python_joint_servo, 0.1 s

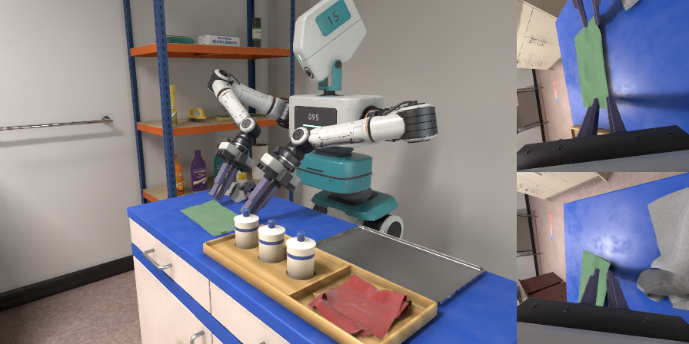R joints 121 26 -126 124 -122 57 22, 506 -85 38, 62 9 -78, -78 6 -62, 18. L joints 102 47 -108 123 -125 56 -9, 521 113 37, 59 -25 -77, -78 6 -62, 18. Torso joints 218. Base. Camera 1114 934 404, -59 -77 -24, -79 61 -1
right.servo_j([2.111, 0.457, -2.207, 2.156, -2.137, 0.999, 0.377])
right.gripper.move(0.018)
left.servo_j([1.785, 0.823, -1.890, 2.148, -2.177, 0.980, -0.157])
left.gripper.move(0.018)
torso.move(0.218)
base.move(0.000, 0.000, 0.000)

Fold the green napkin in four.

right.servo_j([2.138, 0.470, -2.192, 2.185, -2.107, 1.015, 0.372])
left.servo_j([1.808, 0.845, -1.879, 2.178, -2.150, 0.999, -0.166])
